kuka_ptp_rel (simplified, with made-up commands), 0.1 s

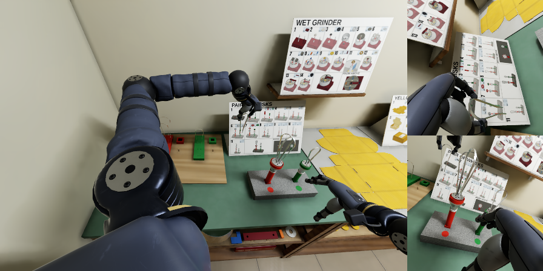R joints 61 21 -74 94 -117 43 -159, 522 111 189, -8 36 -93, 62 75 23, 96, tips 15 -12 123, 21 106 124, 4 106 125, -13 107 122, -28 104 102. L joints 96 83 -94 105 64 -63 23, 528 487 281, -1 26 -97, -100 1 1, 25, tips 15 -20 124, 15 -73 125, 6 -45 62, -10 -43 56, -22 -42 51. Torso joints 742. Base. Head 61 42. Camera 91 74 680, 36 65 -67, 88 -48 0

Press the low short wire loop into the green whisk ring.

L: PTP_REL {A1 0.78, A2 -3.99, A3 0.84, A4 -1.22, A5 -0.95, A6 -4.28, A7 4.56}
L: GRIP(9.1)
